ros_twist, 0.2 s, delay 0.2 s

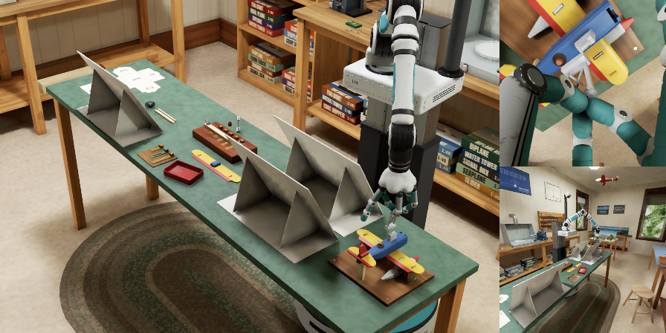R 517 380 217, 0 5 -100, 21 98 5, 3, tips 0 -7 132, 89 -29 145, 7 8 134, -6 8 134, -92 -30 144. Base. Camera 1987 1210 1395, -61 -59 -53, -70 72 0

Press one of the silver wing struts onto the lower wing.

twist: {linear: {x: 0.008, y: 0.143, z: -0.090}, angular: {x: 0.03, y: 0.00, z: 0.12}}
gripper: {position: 0.000}
thumb: {thumb_x: 0.000, thumb_y: 0.000, thumb_z: 0.000}
index: {index_x: 0.000, index_y: 0.000, index_z: 0.000}
middle: {middle_x: 0.000, middle_y: 0.000, middle_z: 0.000}
ring: {ring_x: 0.000, ring_y: 0.000, ring_z: 0.000}
little: {little_x: 0.000, little_y: 0.000, little_z: 0.000}
cmd_vel: {linear: {x: 0.000, y: 0.000}, angular: {z: 0.00}}
